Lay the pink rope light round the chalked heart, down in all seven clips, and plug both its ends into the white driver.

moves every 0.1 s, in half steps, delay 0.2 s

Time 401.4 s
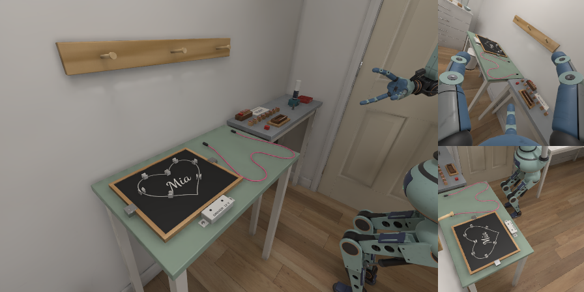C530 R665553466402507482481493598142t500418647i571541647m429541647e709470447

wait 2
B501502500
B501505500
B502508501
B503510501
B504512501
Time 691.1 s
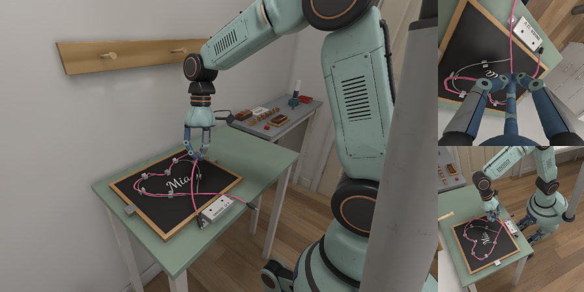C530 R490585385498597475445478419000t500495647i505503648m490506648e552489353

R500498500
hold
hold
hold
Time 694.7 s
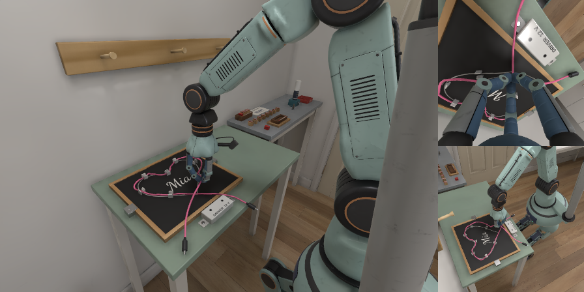C530 R493603379500600495455496411000t500495647i505503648m490506648e552488350

R499512498503476501500
R501512497503476501500
R501514497503478501500
R501514497503482501500
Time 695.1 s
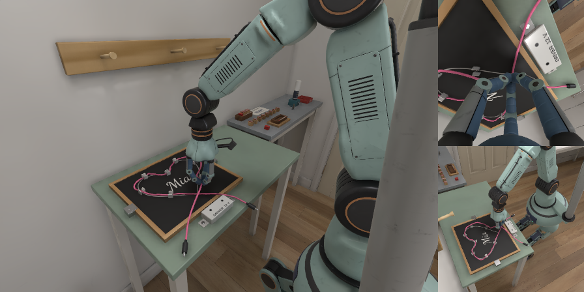C530 R492605379500600498472498404000t500495647i505503648m490506648e551488350

R501514497503484501500
R501514497503486501500
R502510499503492501500
hold
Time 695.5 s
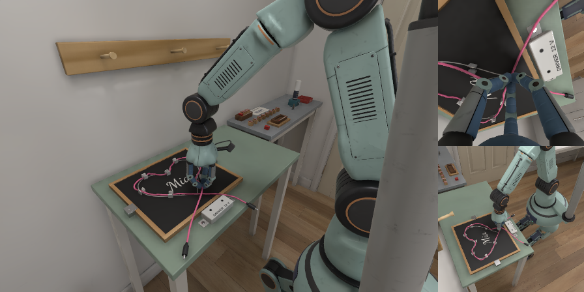C530 R492608378500600499482499402000t500495647i505503648m490506648e550489350

R500500500
hold
hold
R500504500496500498500
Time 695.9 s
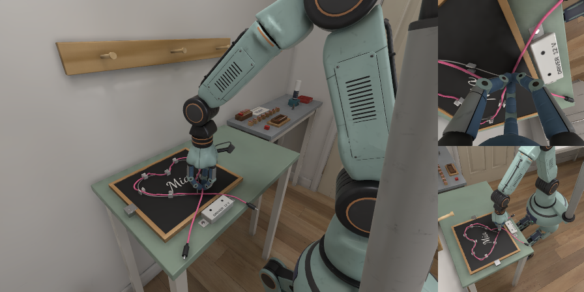C530 R493609378500600500483500401000t500495647i505503648m490506648e550489350

R501508502492500498500
R501510502492500498500
R501510502491500497500
R501510502491500497500
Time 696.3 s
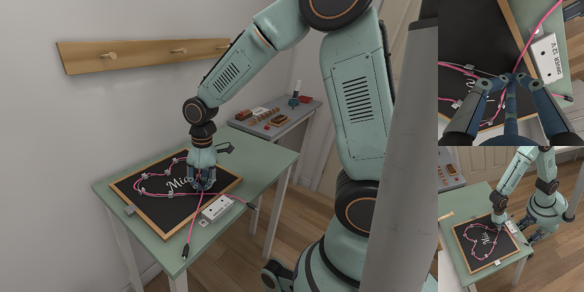C530 R493610378501600496483496402000t500495647i505503648m490506648e548490352

R499510503492500498500
R501506502496500498500
hold
hold
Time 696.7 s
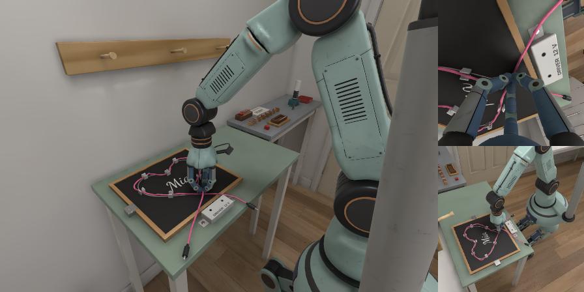C530 R493612379503599490483491402000t500495647i505503648m490506648e545491354

hold
hold
R500500500503500501500t500521486i475485477m529483477
R502498499506500501500t500505494i491494490m513493490
R501498497507498503500t500489499i509505498m496502498
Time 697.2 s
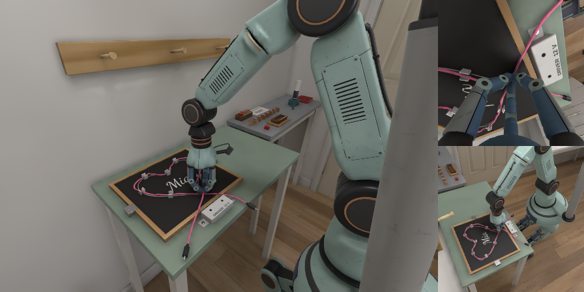C530 R493612379503600492483493402000t500495647i505503647m490506648e546491354

R501498497507498503500t500485500i513508500m492505499
R500498500508500505500t500483501i514509501m491507500
R500498500508500505500t500490501i510506501m493505501
R501496497507500503500t500497500i504502500m497502500
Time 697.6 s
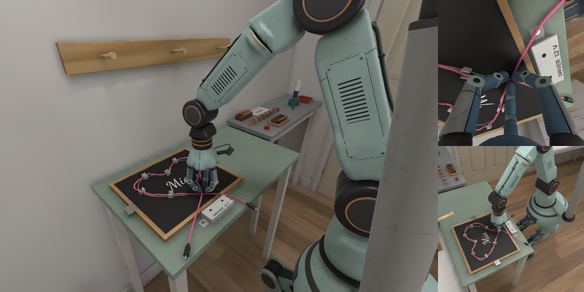C530 R493612378501600497484497401020t500481646i515509646m484509646e547490352

R502494499t500501500
R500492500503500501500t500502500i499499500
R498488501
R500482500
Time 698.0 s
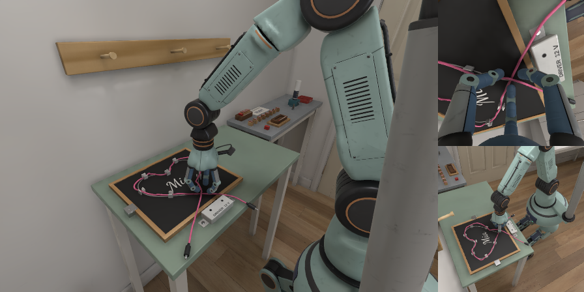C530 R493610378500600500484500401027t500479646i519511646m481511646e549489351

R500478500
R500476500
R500484500
R500494500
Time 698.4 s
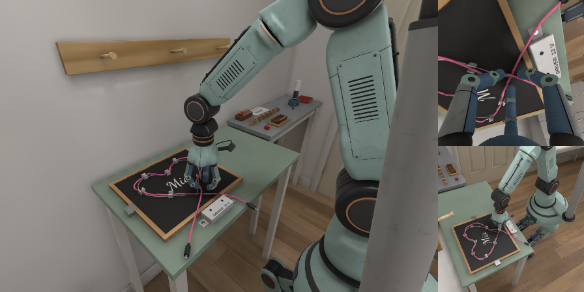C530 R493605378499600500484500401026t500479646i518510646m481511646e552488349

hold
hold
R491500537499488498500
R479500574499474498500
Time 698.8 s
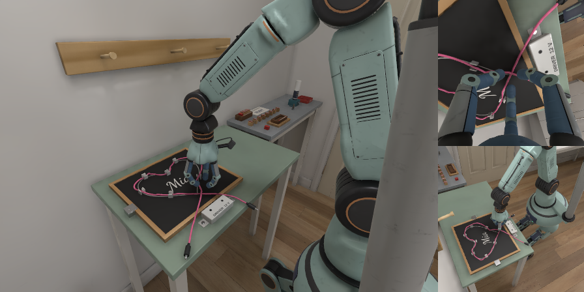C530 R493605379500600500485500401026t500479646i518510646m481511646e552488349

R474500588499468498500
R476500587500468500500
R476498585501468502500
R475498586501466502500
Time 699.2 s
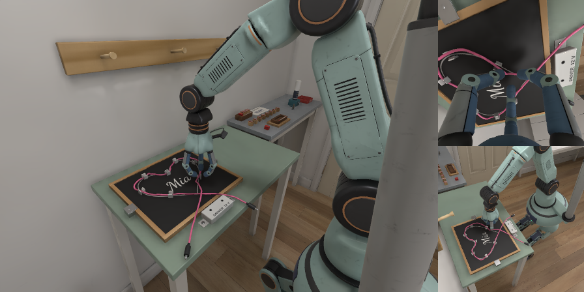C530 R488605395501600499505499400026t500479646i518510646m481511646e545492357

R476504580501468502500
R478508576501470502500
R482510564501474502500
R484512553501478502500
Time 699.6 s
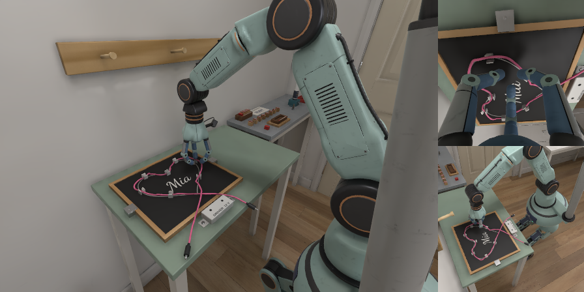C530 R482605415500600500531500405026t500479646i518510646m481511646e539499365

R492510529
hold
R500500500
R500500500500500500500
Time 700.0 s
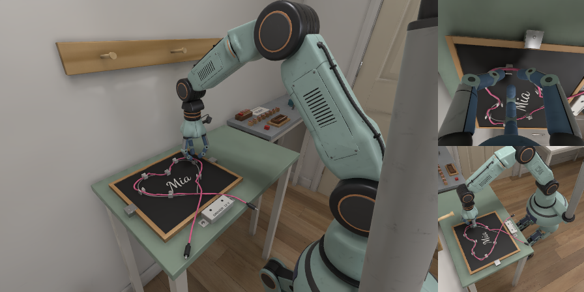C530 R481607420500600500538500408026t500479646i518510646m481511646e536503370

hold
hold
R500508500
R497514499
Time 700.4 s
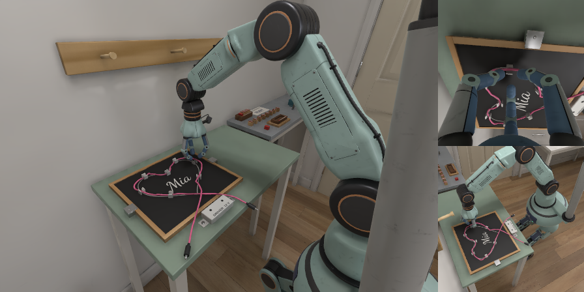C530 R481607420500600500538500408026t500479646i518510646m481511646e536503370

R497514499
R497508499
R499506498
R499506498
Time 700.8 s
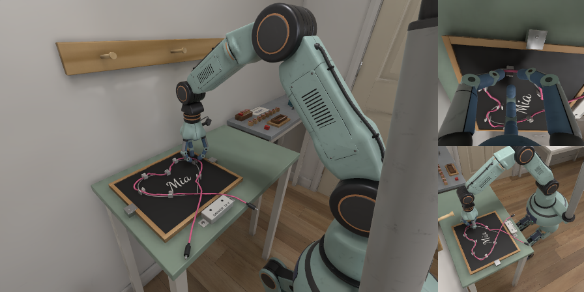C530 R480610420500600500538500408026t500479646i518510646m481511646e535504370

R498506497
R496506498
R496506498500502500500
R499506498
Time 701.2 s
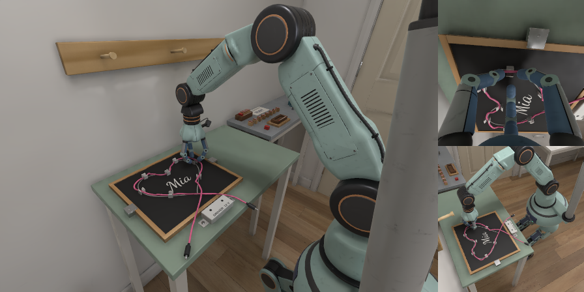C530 R480611420500600500538500408026t500479646i518510646m481511646e534504370

R499506498
R500506500
R500506500500502500500
R500506500
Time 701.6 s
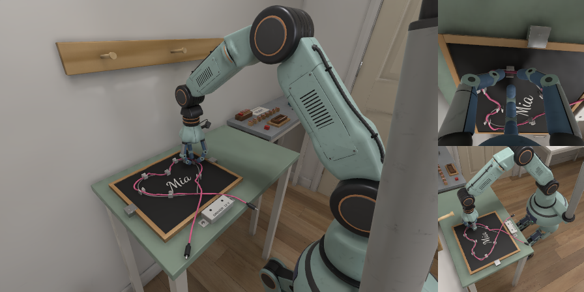C530 R480612420500600500537500407026t500479646i518510646m481511646e534505371

R500506500
R500506500
R500504500
R500502500
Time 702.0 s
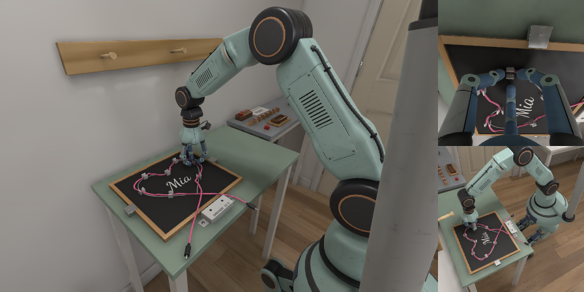C530 R480613420500600500536500407026t500479646i518510646m481511646e534505371

R500502500
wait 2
R499484498500502500500
R499470496500506500500i500500501
R505468485500526500500
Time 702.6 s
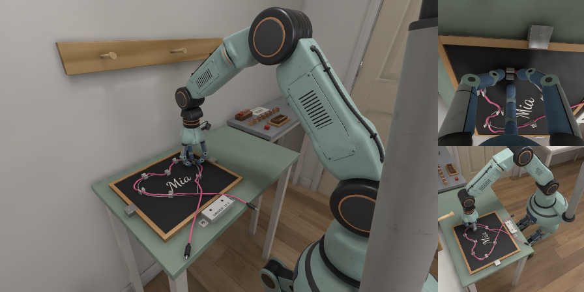C530 R480612419500600500536500407026t500479646i518510646m481511646e534505371

R507478474500548500500
R509488466502558499500
R509492466501560497500
R510492465499562498500
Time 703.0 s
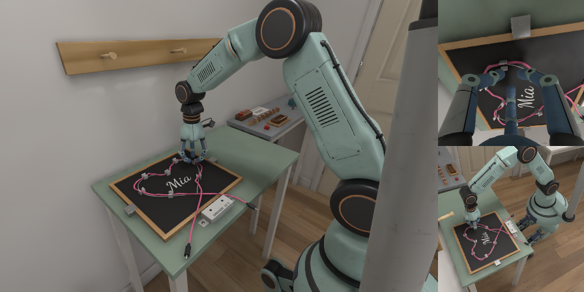C530 R481607414500600501507501400026t500479646i518510647m481511646e537501367

R510492465500562500500
R510494465500560500500
R509498463500560500500
R512504459500560500500
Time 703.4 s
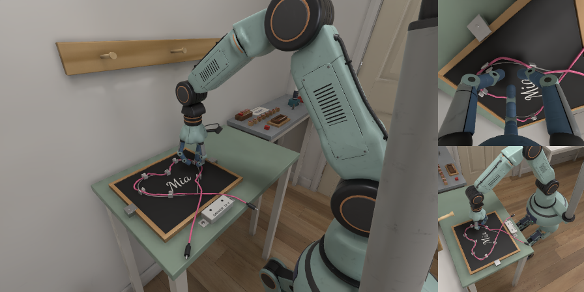C530 R483606407500600500462500408026t500479646i518510647m481511646e540497362

R512510459502554499500
R507508474499534498500
R502504492499512498500
R501500502500502500500
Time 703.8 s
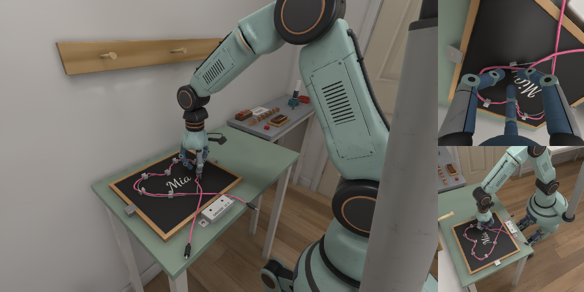C530 R485607399500600500430500428026t500479646i518510647m481511646e542495359

R500500500
hold
R498502501500502500500
R499508503500508500500
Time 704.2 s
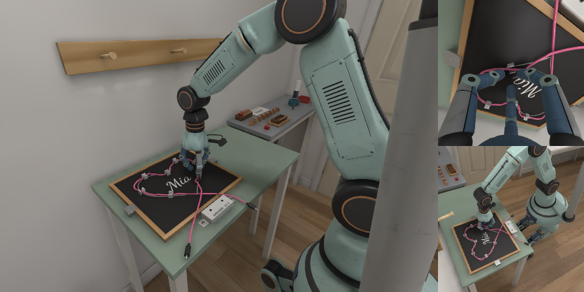C530 R485607399500600500430500429026t500479646i518510647m481511646e542495359

R501516502500512500500
R500514500500510500500
R500510500
R500506500500496500500
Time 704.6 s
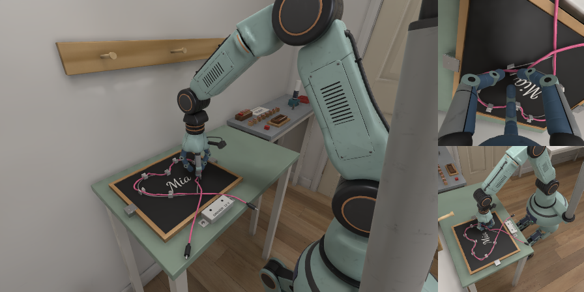C530 R485610399500600500425500434026t500479646i518510647m481511646e541495360

R501506497500492500500
R499504496500486500500
R499504496500482500500
R498504497500482500500
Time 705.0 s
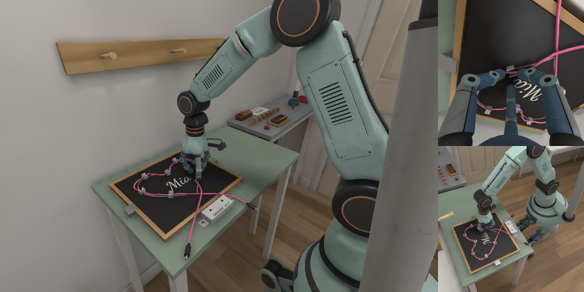C530 R485611399500600500429500429026t500479646i518510647m481511646e541496360

R499506498500482500500
R502506499500484500500
R502506499498486501500
R500506500498490501500i500500499
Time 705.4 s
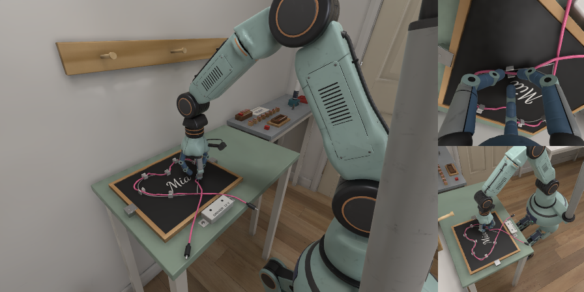C530 R485612398500600501439500421026t500479646i518510647m481511646e540496360

R500506500500494500500
hold
R499506498
Rt500499501
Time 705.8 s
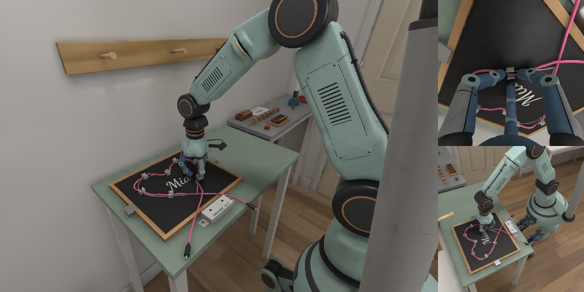C530 R485613398500600500444500417026t500480646i518510646m481511646e540496360

hold
R500502500i501501501
hold
hold
R500494500t500498500
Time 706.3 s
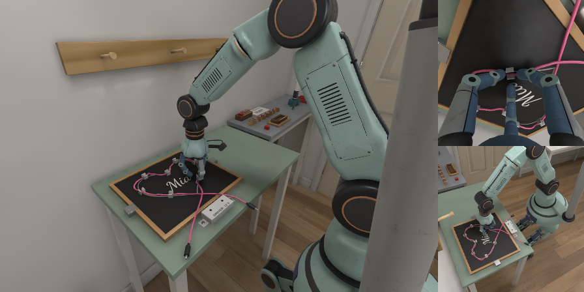C530 R485613398500600500444500417026t500480647i518510646m481511646e540496360

R503486501
R502482503t500499500
R501482509t500501500
R503486519
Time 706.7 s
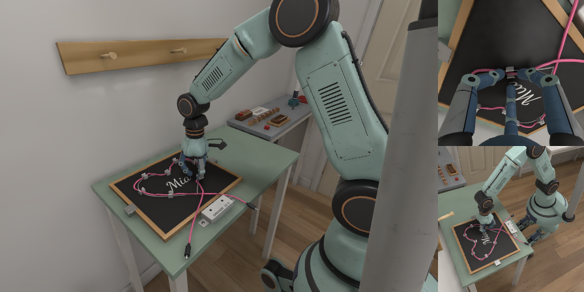C530 R485611398500600500444500417027t500478647i519511647m481511646e541495360

R506490524
R505496516
R503498508
hold
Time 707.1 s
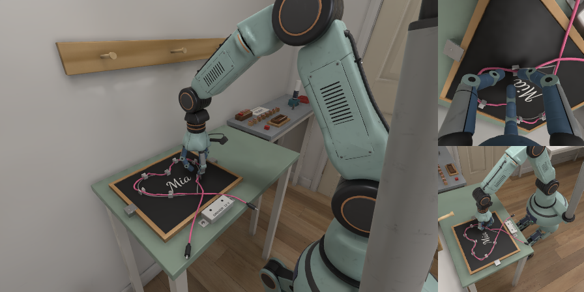C530 R486608402500600500443500418027t500479647i519511647m481511646e542495360

hold
R496508501
R494514502
R494512502
